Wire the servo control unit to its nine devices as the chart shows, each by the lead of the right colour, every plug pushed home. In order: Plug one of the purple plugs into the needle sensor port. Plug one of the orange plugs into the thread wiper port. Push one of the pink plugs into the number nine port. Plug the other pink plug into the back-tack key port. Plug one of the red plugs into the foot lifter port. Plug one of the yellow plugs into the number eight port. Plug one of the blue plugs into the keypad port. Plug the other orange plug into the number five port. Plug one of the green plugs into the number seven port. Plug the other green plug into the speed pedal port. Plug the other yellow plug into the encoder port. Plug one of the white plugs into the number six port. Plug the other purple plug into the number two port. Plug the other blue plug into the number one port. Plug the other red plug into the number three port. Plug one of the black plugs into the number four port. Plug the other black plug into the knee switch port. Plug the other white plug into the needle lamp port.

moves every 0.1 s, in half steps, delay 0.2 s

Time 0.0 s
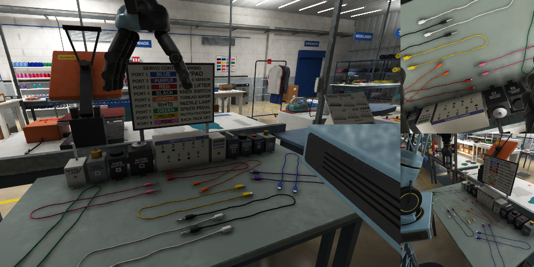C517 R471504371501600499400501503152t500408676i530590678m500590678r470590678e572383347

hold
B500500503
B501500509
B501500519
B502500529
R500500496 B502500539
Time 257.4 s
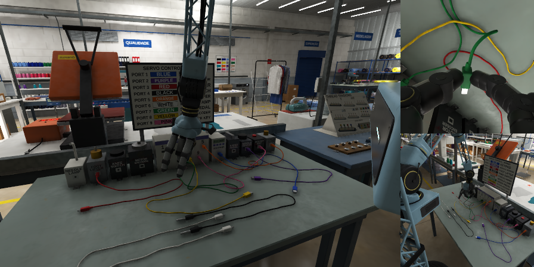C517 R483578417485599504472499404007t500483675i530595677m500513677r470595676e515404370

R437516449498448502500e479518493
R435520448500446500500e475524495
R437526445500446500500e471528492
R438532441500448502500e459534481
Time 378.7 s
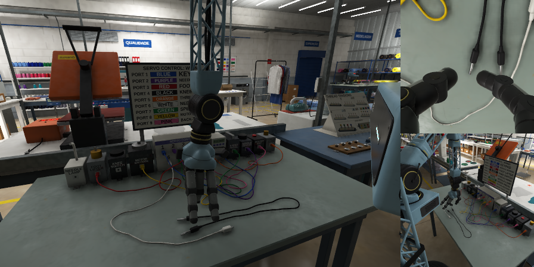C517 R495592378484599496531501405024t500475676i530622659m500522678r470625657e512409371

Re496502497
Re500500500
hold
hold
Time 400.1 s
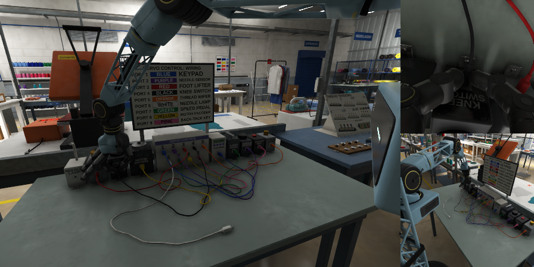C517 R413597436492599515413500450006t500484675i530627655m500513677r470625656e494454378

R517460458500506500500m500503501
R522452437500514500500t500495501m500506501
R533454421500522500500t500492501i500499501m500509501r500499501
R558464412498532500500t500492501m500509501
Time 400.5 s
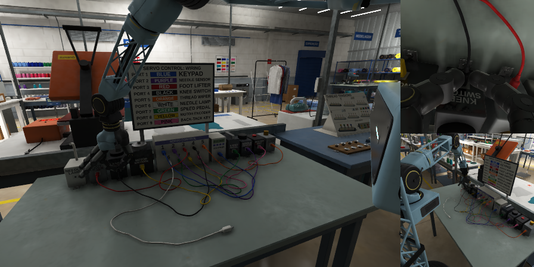C517 R416589428492598516411500455007t500483675i530627655m500513677r470626656e494442373

R584474413498540498500i500498501
R603486421498546498500i500499501
R612494428498548498500
R617502435498552498500
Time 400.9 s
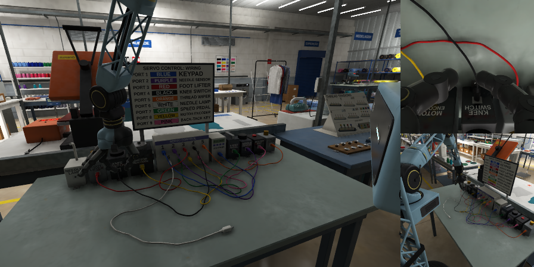C517 R431583411495598517402499480022t500476676i530625657m500522678r470625657e494423358

R619502437498554498500
R619502437498556498500
R617502437498556498500
R617502439498556498500
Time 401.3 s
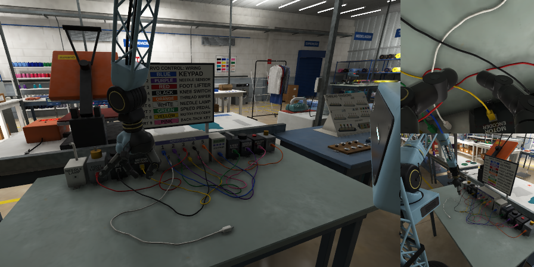C517 R456583397501599517402498519023t500476676i530625657m500522678r470625657e495413347

R620504441498556498500
R619502439498554498500
R619502439498552498500
R617502439498550498500
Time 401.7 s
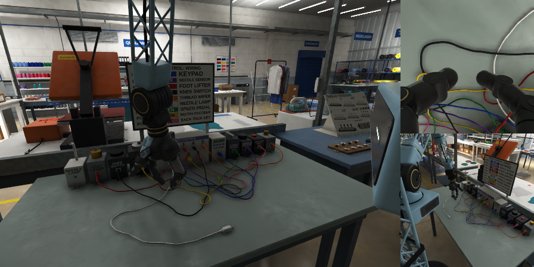C517 R481583385507599514417498556023t500476676i530625657m500522678r470625657e497406340

R617506439498546498500
R612516444498540498500
R599528450498534498500
R576542460498524498500
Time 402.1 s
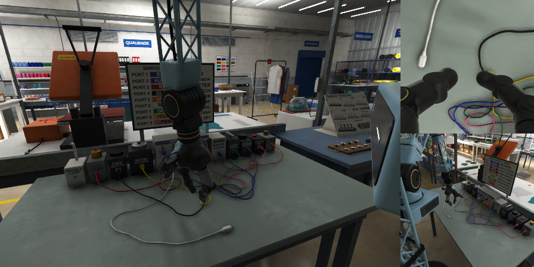C517 R505585372511599511440498580023t500476676i530625657m500522678r470625657e500403341

R551550470498516500500
R530550482
R517540490
R505522495
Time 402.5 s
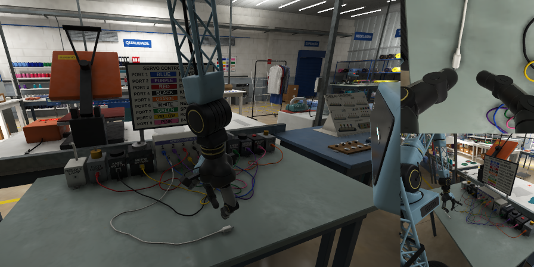C517 R517594366513599509451499587023t500476676i530625657m500522678r470625657e498410350

hold
hold
hold
R503510496
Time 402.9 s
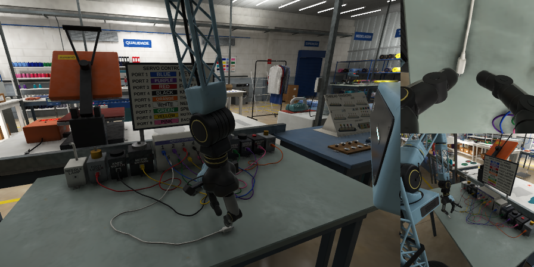C517 R518597365513599508451499587023t500476676i530625657m500522678r470625657e496413352

R505520491500500498500
R505530491
R503534494
R502528498
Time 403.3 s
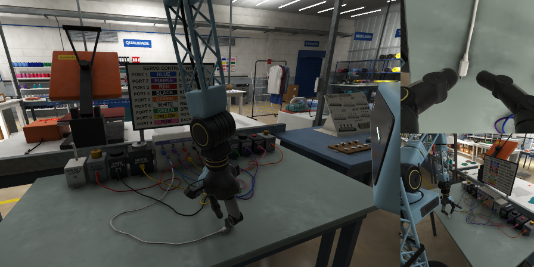C517 R519600364514599508451500587023t500476676i530625657m500522678r470625657e495415353

R502520500498500500500
R500510500
hold
hold
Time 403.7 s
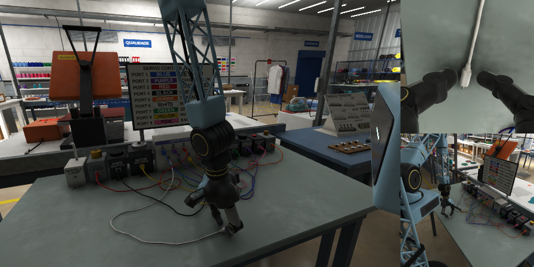C517 R519605363514599507451500587023t500476676i530625657m500522678r470625657e493421355

hold
hold
R500502500
hold
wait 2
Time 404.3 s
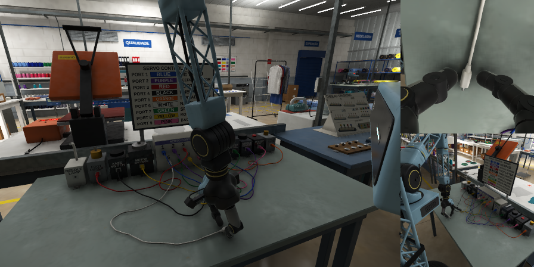C517 R519605363514599507451501587023t500476675i530625657m500522678r470625657e493422356

R500502500
R500504500
Rt500499501
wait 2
R500502502t500502500m500497500
R500500502t500504500m500495500
hold
Rt500504500m500495500
Rt500504500m500495500
Rt500504500m500495500
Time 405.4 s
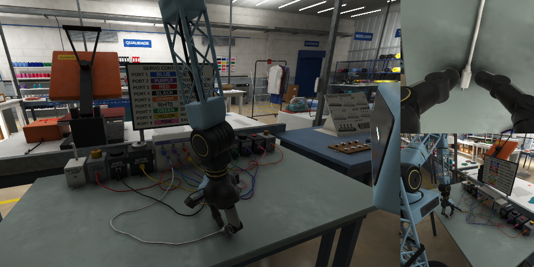C517 R519605363514599507451501587016t500479676i530625657m500518678r470625657e493422356

Rt500504500m500495500
Rt500504498i500499501m500493497
Rt500514494i500496503m500477489r500496503
Rt500524488i500492506m500464479r500493506
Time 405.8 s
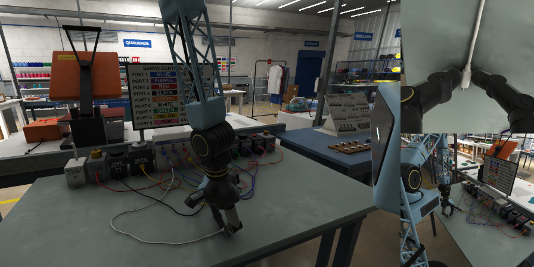C517 R519605363514599507451501587010t500481676i530625657m500515679r470625657e493422356

Rt500526486i500492506m500462476r500492506
Rt500527486i500492506m500462477r500492506
Ri500492506r500492506
Rt500526487i500492505r500492505
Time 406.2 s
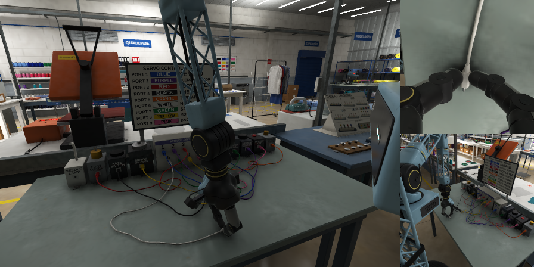C517 R519605363514599507451500587006t500483675i530617663m500512677r470617663e493422356

Ri500492505r500492505
Ri500492505r500492505
Ri500492505r500492505
Ri500492505r500492505e503498496
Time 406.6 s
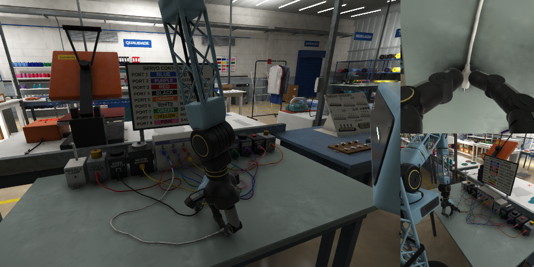C517 R519605363514599507451500587006t500483675i530608669m500512677r470608670e493422356

Ri500492504r500493504
R502498500e509498489
Re510498487
Ri500497501e512498482
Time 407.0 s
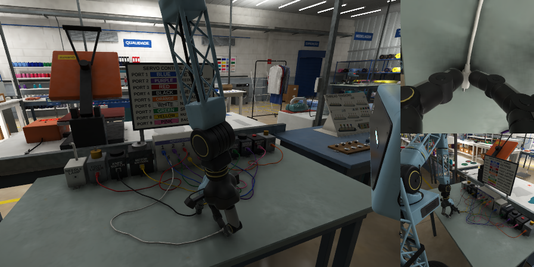C517 R519605363514599507451500587005t500483675i530598675m500512677r470599675e494422355

Re514498482
Re516498480
Re517498476
R500498500e519498473
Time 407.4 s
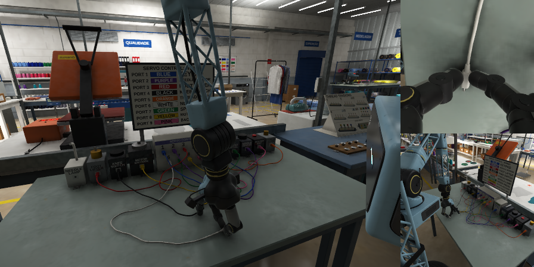C517 R519605363514599507451500587005t500483675i530594676m500512677r470598676e497422351

Re521500471
Re520500469
Re523500471
Re525502471
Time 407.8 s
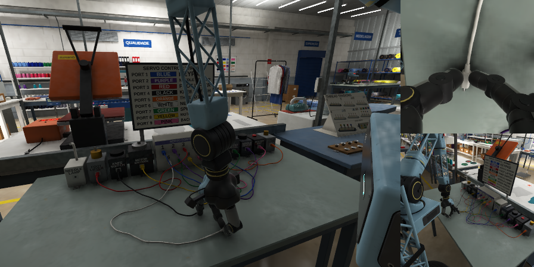C517 R519605363514599507451500587005t500483675i530594676m500512677r470598676e500422348

R500500500e522504465
Re522504463
Re522502465
Re520506469
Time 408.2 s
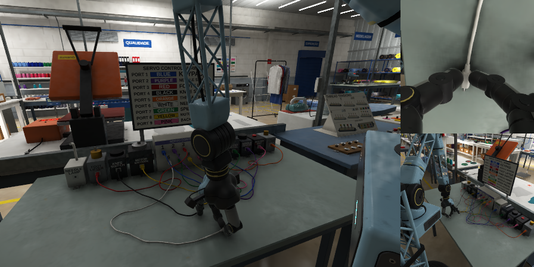C517 R519606363514599507451500587005t500483675i530594676m500512677r470598676e505422342

Re517506474
R500502500e515506478
Re512506480
hold
